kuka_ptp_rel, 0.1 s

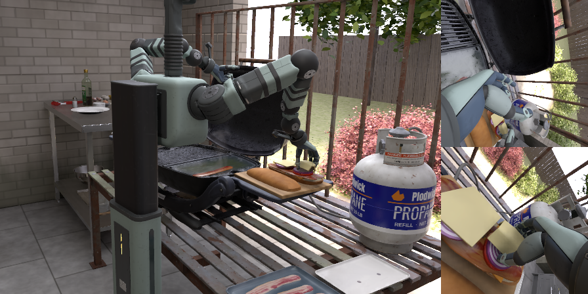R joints 129 37 27 120 36 28 -13, 499 -249 328, 2 0 -100, 99 -14 2, 53, tips 13 6 105, 18 72 105, 3 72 105, -11 72 102. L joints 148 55 75 140 60 12 113, 466 116 659, 68 -73 1, -48 -43 77, 39, tips 12 -4 104, 13 -74 105, 6 -37 62, -8 -34 55. Torso joints 782. Base. Camera -781 -1201 772, 64 73 -24, 75 -66 2

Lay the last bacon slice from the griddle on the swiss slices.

R: PTP_REL {A1 0.03, A2 -0.01, A3 0.00, A4 0.07, A5 0.03, A6 0.05, A7 0.06}
R: GRIP(53.7)
R: SET_thumb({thumb_x 0.0, thumb_y -1.8, thumb_z 0.0})
R: SET_index({index_x 0.0, index_y 2.0, index_z 0.0})
R: SET_middle({middle_x 0.0, middle_y 1.9, middle_z 0.2})
R: SET_ring({ring_x 0.0, ring_y 2.6, ring_z 0.5})
